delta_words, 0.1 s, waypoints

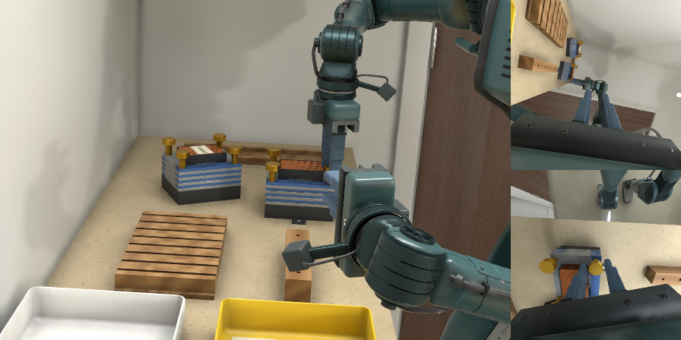R 152 451 1383, 1 100 0, 24 0 -97, 31. L 108 333 930, -23 -1 97, -1 -100 -1, 17. Base. Camera 553, 2 32 95, 100 -5 0

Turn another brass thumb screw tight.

R right 0 ccw 30 L right 0 tipaway 0 B500500500
